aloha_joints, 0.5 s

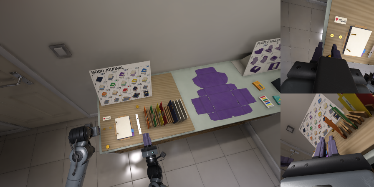R joints -5 15 -78 73 70 14 -108, 338 -38 884, 98 21 -1, 15 -73 -67, 13. L joints -21 6 -3 125 20 -90 -2, 355 279 946, 25 5 -97, 21 -98 0, 30. Torso joints 575. Base. Head 0 62. Camera 224 0 1689, 47 0 -88, 0 -100 0
[-0.366, 0.102, -0.060, 2.186, 0.344, -1.566, -0.032, 0.32, -0.083, 0.266, -1.361, 1.273, 1.225, 0.237, -1.883, 0.14, 0.575, 0.000, 0.000, 0.000, -0.002, 1.084]

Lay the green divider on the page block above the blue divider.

[-0.365, 0.103, -0.061, 2.185, 0.344, -1.566, -0.031, 0.32, -0.069, 0.379, -1.355, 1.377, 1.213, 0.210, -2.224, 0.14, 0.575, 0.000, 0.000, 0.000, -0.001, 1.084]
